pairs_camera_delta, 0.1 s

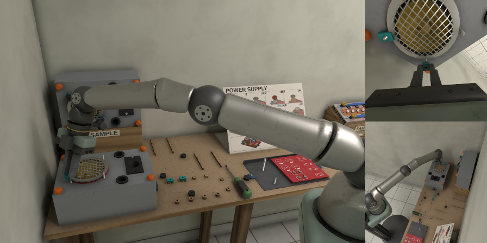R -338 149 807, -26 96 13, 87 29 -40, 15. Base. Camera 670, 4 -89 -45

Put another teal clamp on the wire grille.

position x=-1 y=+2 z=+0 grip=-15 | base forward=+0 left=+0 turn_left=+0.0
